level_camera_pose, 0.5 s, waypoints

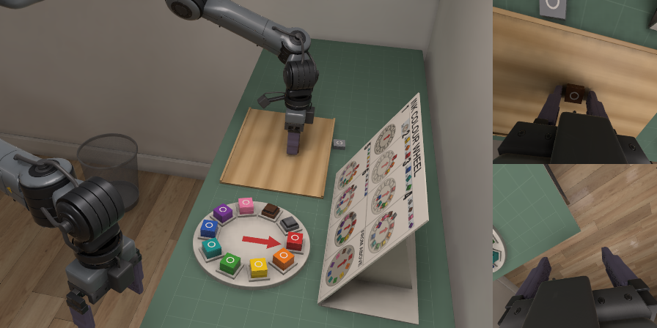R -198 684 515, 0 100 0, -53 0 -85, 94. L 143 816 1152, 0 100 0, -17 0 -98, 46. Base. Camera 1641, 1 61 79, 100 -2 0
R451671379500600500447500415094 L536704538500600500483500402046 B500500500

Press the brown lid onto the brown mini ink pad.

L536705538500600500483500402020
